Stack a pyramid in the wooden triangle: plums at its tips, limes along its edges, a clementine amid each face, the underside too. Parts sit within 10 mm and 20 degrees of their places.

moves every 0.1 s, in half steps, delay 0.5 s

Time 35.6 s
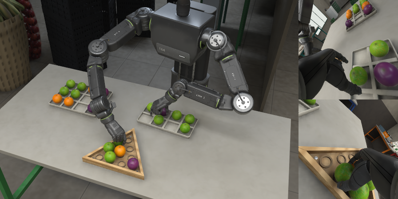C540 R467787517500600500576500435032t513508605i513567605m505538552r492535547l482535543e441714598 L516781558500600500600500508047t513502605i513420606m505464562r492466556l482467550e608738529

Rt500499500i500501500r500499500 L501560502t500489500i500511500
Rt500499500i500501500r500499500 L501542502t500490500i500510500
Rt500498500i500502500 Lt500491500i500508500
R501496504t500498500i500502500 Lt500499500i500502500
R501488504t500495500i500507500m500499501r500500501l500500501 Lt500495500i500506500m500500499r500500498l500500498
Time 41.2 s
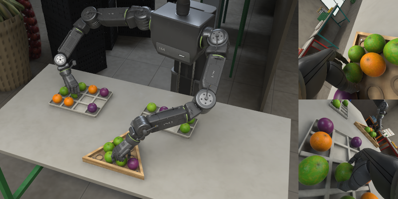C540 R400790611500600500564500423032t513508605i513567605m505537559r492534554l482533548e425704671 L471785489500600500591500541045t513501605i513422606m505464557r492465550l482466545e563731523

R511446489 L551488579502538499500r500500501l500500501
R533434462500502500500t500512499m500500498r500500498l500500498 L552494581502538499500
R558436432500506500500 L554500581502538499500
R577446410500508500500 L551502579502538499500
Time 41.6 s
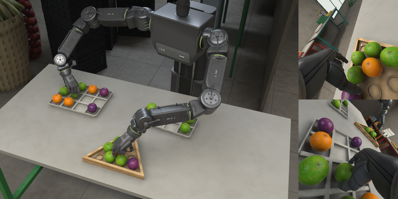C540 R400790611500600500564500423031t513508604i513566605m505537556r492533551l483533546e425704671 L476776496500600499595500531047t513502605i513420605m505464562r492466554l482467549e570729520

R584454400500508500500m500501499r499501499l500501499 L551506579502538499500
R585462397500508500500 L551506579502538499500
R587466397500508500500e485496452 L551506579502538499500
R587470395498508501500e481490441 L552506581502538499500
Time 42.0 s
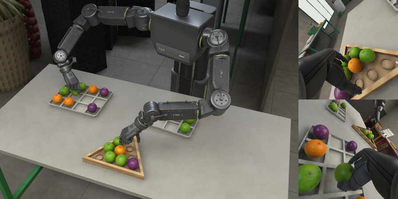C540 R405781606500600500563500422031t513508604i513566605m505537554r492533549l483533544e426701674 L483775508500600499599500513047t513502605i513420605m505464562r492466555l482467550e580730519

R589472394498508501500r500501499l500501500 L551506579502538499500e537496500
R589476394498508501500 L551508579500538500500
R589478394499508498500 L551508579502538499500
R589482396499508498500 L550510582502538499500
